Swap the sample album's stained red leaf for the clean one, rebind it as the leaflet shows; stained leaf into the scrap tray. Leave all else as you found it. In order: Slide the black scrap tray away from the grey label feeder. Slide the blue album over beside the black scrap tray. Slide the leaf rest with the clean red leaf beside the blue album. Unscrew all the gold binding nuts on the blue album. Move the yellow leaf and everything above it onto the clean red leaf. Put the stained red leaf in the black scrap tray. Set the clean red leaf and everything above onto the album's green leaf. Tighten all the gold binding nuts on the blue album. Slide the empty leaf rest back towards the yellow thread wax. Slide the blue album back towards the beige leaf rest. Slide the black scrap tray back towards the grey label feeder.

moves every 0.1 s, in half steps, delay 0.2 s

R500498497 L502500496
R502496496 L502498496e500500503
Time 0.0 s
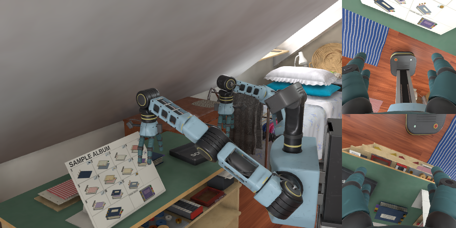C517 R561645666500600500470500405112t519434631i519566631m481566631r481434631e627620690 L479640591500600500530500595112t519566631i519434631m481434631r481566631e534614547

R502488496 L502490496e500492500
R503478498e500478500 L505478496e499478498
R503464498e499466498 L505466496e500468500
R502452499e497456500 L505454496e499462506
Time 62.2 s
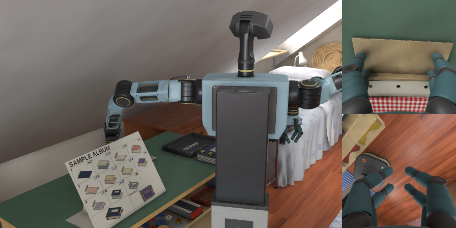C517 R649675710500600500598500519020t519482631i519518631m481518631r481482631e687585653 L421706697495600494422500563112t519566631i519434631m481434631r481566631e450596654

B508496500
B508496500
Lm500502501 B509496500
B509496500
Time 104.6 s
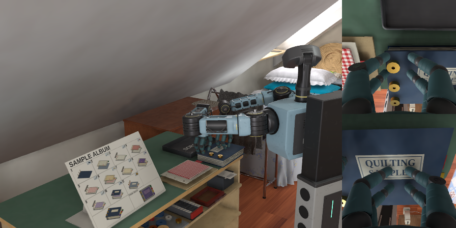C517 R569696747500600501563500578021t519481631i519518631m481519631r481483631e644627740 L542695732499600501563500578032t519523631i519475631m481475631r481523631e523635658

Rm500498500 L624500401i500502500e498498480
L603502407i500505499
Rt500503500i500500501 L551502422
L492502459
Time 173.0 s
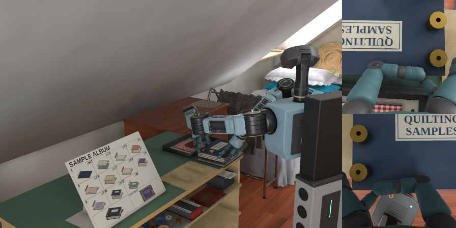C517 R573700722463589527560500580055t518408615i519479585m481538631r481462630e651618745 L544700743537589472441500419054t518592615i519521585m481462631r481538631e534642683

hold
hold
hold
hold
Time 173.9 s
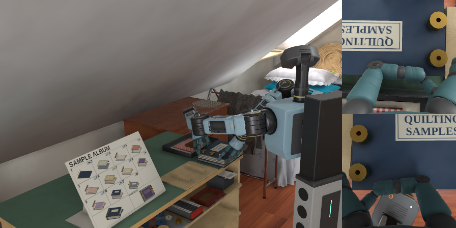C517 R573703722463589527560500580055t518408615i519479585m481538631r481462630e651619745 L544702743538588472441500419054t518592615i519521585m481462631r481538631e535643683

hold
R496498506 L510500495
L510500495
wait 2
R500498502 L506500497
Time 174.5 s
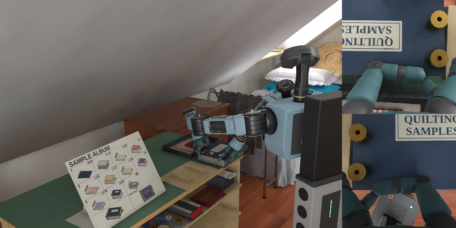C517 R573703722463589527559500580055t518408615i519479585m481538631r481462630e651620745 L544703743538589473441500419054t518592615i519521585m481462631r481538631e535644683

R506498499 L500500500
R510498495 L496498504
R515496491 L491496507500500500500
R515486491 L491486507
R511474493 L494476505
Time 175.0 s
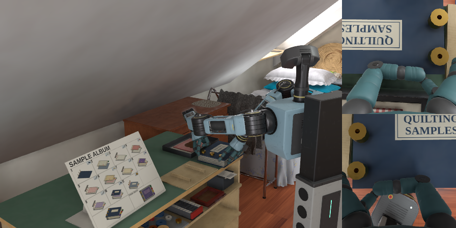C517 R574703722462588528559500580055t518408615i519479585m481538631r481462630e651619745 L544703744538588472441500419054t518592615i519521585m481462631r481538631e535644684

R508460495 L496460504
R506466495 L498464500
R504478496
hold
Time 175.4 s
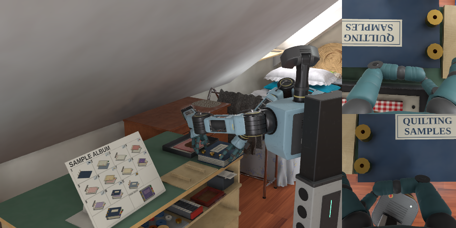C517 R576699721462588528559500580055t518408615i519479585m481538631r481462630e652617746 L542699745538588472441500419054t518592615i519521585m481462631r481538631e536642685

hold
hold
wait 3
R502498498 L502496498
R502488496 L500488498
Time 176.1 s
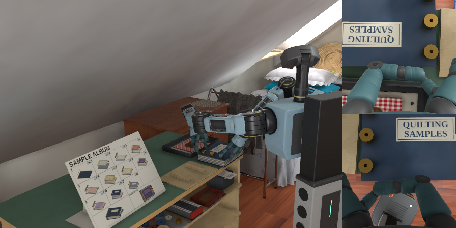C517 R576697721462588528559500580055t518408615i519479585m481538631r481462630e653616746 L542697745538588472441500419054t518592615i519521585m481462631r481538631e536641685

R503476494 L498476498
R501458492 L498458496
R501444490 L499444494
R499444490500502500500 L499442494500502500500
R499452490 L501450494
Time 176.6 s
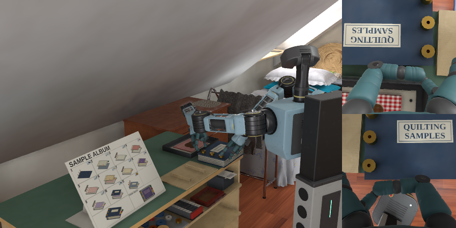C517 R576695720462588528559500581055t518408615i519479585m481538631r481462630e653614746 L542695745538588472441500419054t518592615i519521585m481462631r481538631e535640685

R501470494 L502468496
hold
L502494498
hold
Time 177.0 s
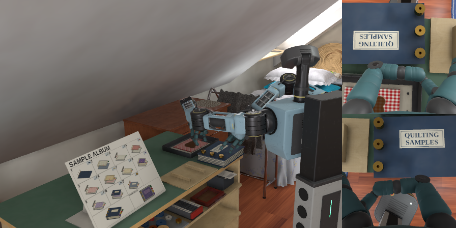C517 R575686718462588528560500580055t518408615i519479585m481538631r481462630e654611745 L541686744538588472440500420054t518592615i519521585m481462631r481538631e534636684

hold
Rt500529515i500526539m500488500r500512501 L500498496504512502500t500471515i500469541m500512500r500488500
Rt500538516i500539546 L496496496508524505500t500462516i500456546
Ri500538539m500488500r500512500 L489494493517546510500i500457539m500512500r500488500
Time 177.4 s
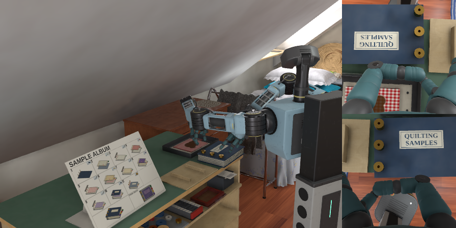C517 R575685718463588528560500580055t518408615i519479585m481538631r481462630e654610745 L541685744538588472440500420054t518592615i519521585m481462631r481538631e534636684

Rt500519504m500488500r500512500 L483492490523564514500t500480504m500506500r500495500
Rt500514501m500495500r500505500 L477490488529582519500t500486501m500505500r500495500
R502498498t500512500m500495500r500505500 L475490488531590519500t500487500
Rt500511500i500502501m500496500r500504500 L477492488531596517500t500489500
